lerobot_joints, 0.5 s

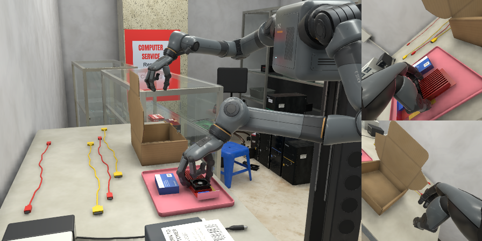R joints 25 69 -28 120 59 -62 24, 571 -238 213, 0 1 -100, 91 42 0, 36, tips 17 21 124, 26 73 125, 6 72 125, -13 40 67. L joints -15 33 -22 120 -3 -67 50, 451 278 24, -1 0 -100, -96 -28 1, 47, tips 16 -14 124, 26 -77 124, 6 -77 124, -13 -40 62. Torso joints 760. Base. Camera 528 1137 419, -3 -97 -25, -100 4 0
{"right_j1.pos": 24.9, "right_j2.pos": 68.7, "right_j3.pos": -28.3, "right_j4.pos": 120.2, "right_j5.pos": 58.7, "right_j6.pos": -61.5, "right_j7.pos": 24.0, "right_grip.pos": 37, "right_thumb_x.pos": 17.0, "right_thumb_y.pos": 20.6, "right_thumb_z.pos": 123.7, "right_index_x.pos": 25.9, "right_index_y.pos": 72.9, "right_index_z.pos": 124.8, "right_middle_x.pos": 5.6, "right_middle_y.pos": 72.4, "right_middle_z.pos": 124.5, "right_ring_x.pos": -13.1, "right_ring_y.pos": 40.3, "right_ring_z.pos": 66.6, "left_j1.pos": -15.4, "left_j2.pos": 33.2, "left_j3.pos": -21.9, "left_j4.pos": 120.5, "left_j5.pos": -3.1, "left_j6.pos": -66.5, "left_j7.pos": 50.0, "left_grip.pos": 49, "left_thumb_x.pos": 16.0, "left_thumb_y.pos": -14.1, "left_thumb_z.pos": 123.7, "left_index_x.pos": 26.3, "left_index_y.pos": -77.2, "left_index_z.pos": 124.4, "left_middle_x.pos": 5.6, "left_middle_y.pos": -77.3, "left_middle_z.pos": 124.2, "left_ring_x.pos": -13.2, "left_ring_y.pos": -40.3, "left_ring_z.pos": 62.2, "t1.pos": 759.5, "forward.pos": 0.0, "left.pos": 0.0, "turn_left.pos": 0.0}

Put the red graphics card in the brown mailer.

{"right_j1.pos": 24.8, "right_j2.pos": 68.8, "right_j3.pos": -28.2, "right_j4.pos": 120.2, "right_j5.pos": 58.8, "right_j6.pos": -61.5, "right_j7.pos": 24.0, "right_grip.pos": 37, "right_thumb_x.pos": 17.2, "right_thumb_y.pos": 21.3, "right_thumb_z.pos": 124.1, "right_index_x.pos": 25.6, "right_index_y.pos": 72.3, "right_index_z.pos": 124.9, "right_middle_x.pos": 5.6, "right_middle_y.pos": 72.6, "right_middle_z.pos": 124.6, "right_ring_x.pos": -13.1, "right_ring_y.pos": 40.3, "right_ring_z.pos": 66.7, "left_j1.pos": -13.9, "left_j2.pos": 35.9, "left_j3.pos": -18.9, "left_j4.pos": 129.2, "left_j5.pos": 1.6, "left_j6.pos": -75.5, "left_j7.pos": 48.7, "left_grip.pos": 33, "left_thumb_x.pos": 19.3, "left_thumb_y.pos": -40.2, "left_thumb_z.pos": 118.6, "left_index_x.pos": 25.4, "left_index_y.pos": -65.0, "left_index_z.pos": 122.5, "left_middle_x.pos": 5.6, "left_middle_y.pos": -65.9, "left_middle_z.pos": 121.2, "left_ring_x.pos": -13.2, "left_ring_y.pos": -40.8, "left_ring_z.pos": 58.3, "t1.pos": 759.3, "forward.pos": 0.0, "left.pos": 0.0, "turn_left.pos": 0.0}
